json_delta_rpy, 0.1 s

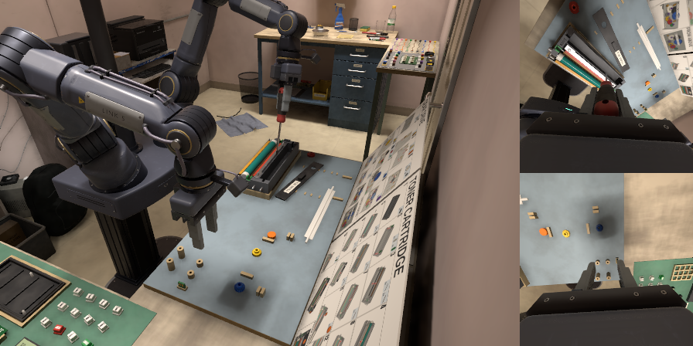R 504 -338 167, 0 0 -100, 1 -100 0, 40. L 471 153 239, 1 -31 -95, 65 -72 24, 33. Base. Camera 818 -738 636, -36 75 -55, 91 42 -2

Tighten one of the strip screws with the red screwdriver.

{"right": {"position": {"x": 0.0, "y": -0.6, "z": 0.0}, "rotation": {"roll": 0.1, "pitch": 0.1, "yaw": -0.2}}, "left": {"position": {"x": -2.7, "y": 7.8, "z": 1.4}, "rotation": {"roll": 1.9, "pitch": 2.4, "yaw": 9.5}, "grip": 0.00}}
